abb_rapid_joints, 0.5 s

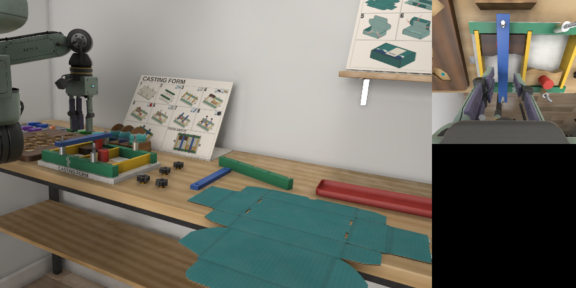R joints -81 107 62 120 -120 -103 -47, 569 94 972, 0 -1 -100, 0 -100 1, 39. Torso joints 576. Base. Camera -202 -747 1173, 87 44 -22, 46 -89 6
MoveAbsJ [-80.6,107.1,62.5,120.3,-119.7,-103.2,-47.4], vmax, fine, tool0;
g_MoveTo 38.5;
Set_torso [576.4];
Set_base [0.0,0.0,0.0];

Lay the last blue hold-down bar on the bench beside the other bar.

MoveAbsJ [-81.4,104.9,65.7,123.4,-116.3,-100.8,-47.7], vmax, fine, tool0;
Set_base [0.0,0.1,0.0];
